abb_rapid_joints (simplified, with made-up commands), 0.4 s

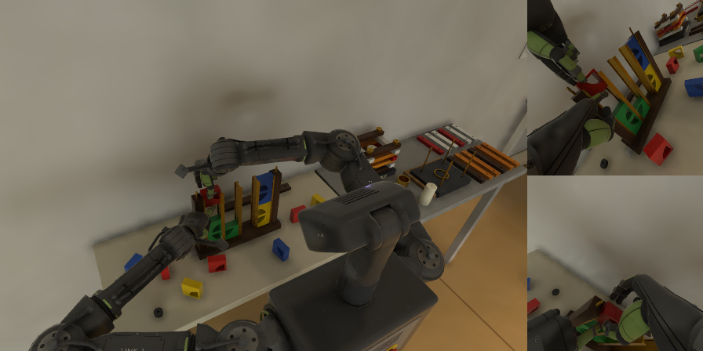R joints 114 0 -92 78 76 -85 80, 518 100 1032, 2 0 -100, 100 -1 2, 38, tips 15 20 124, 24 73 125, 6 73 125, -10 41 64, -22 40 58. L joints 86 65 -86 130 58 -49 42, 450 144 914, 21 -15 -97, -79 55 -25, 0, tips 27 -83 87, 29 -140 100, 5 -40 64, -10 -37 59, -21 -38 54. Torso joints 318. Base. Camera -190 346 1736, 64 -40 -66, -49 -87 5
T_ROB_R: MoveAbsJ [113.5,-0.1,-91.7,78.1,75.8,-85.4,79.7], v10, fine, tool0;
T_ROB_R: g_MoveTo 37.9;
T_ROB_R: Set_thumb [14.6,20.0,123.9];
T_ROB_R: Set_index [23.6,72.8,125.4];
T_ROB_R: Set_middle [6.0,73.0,125.4];
T_ROB_R: Set_ring [-10.2,41.2,64.1];
T_ROB_R: Set_little [-21.9,39.7,58.0];
T_ROB_L: MoveAbsJ [86.4,65.0,-85.5,130.1,58.3,-48.6,41.6], v10, fine, tool0;
T_ROB_L: g_MoveTo 0.0;
T_ROB_L: Set_thumb [26.9,-83.5,86.5];
T_ROB_L: Set_index [29.3,-140.4,100.4];
T_ROB_L: Set_middle [5.5,-40.2,63.8];
T_ROB_L: Set_ring [-10.0,-37.3,58.6];
T_ROB_L: Set_little [-21.4,-38.1,54.0];
Set_torso [317.7];
Set_base [0.0,0.0,0.0];

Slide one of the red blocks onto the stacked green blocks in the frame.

T_ROB_R: MoveAbsJ [118.2,6.5,-90.9,81.1,79.8,-91.2,82.0], v200, fine, tool0;
T_ROB_R: g_MoveTo 38.0;
T_ROB_R: Set_thumb [14.8,19.3,123.9];
T_ROB_R: Set_index [24.0,72.6,125.4];
T_ROB_R: Set_middle [5.9,73.0,125.4];
T_ROB_R: Set_ring [-10.2,40.2,65.1];
T_ROB_R: Set_little [-21.6,39.6,58.3];
T_ROB_L: MoveAbsJ [79.4,64.9,-87.7,129.6,48.3,-44.6,44.8], v150, fine, tool0;
T_ROB_L: Set_thumb [26.9,-83.3,87.4];
T_ROB_L: Set_index [24.6,-145.6,94.2];
T_ROB_L: Set_middle [5.5,-40.2,63.7];
T_ROB_L: Set_ring [-10.1,-37.3,58.3];
T_ROB_L: Set_little [-20.6,-37.7,54.9];
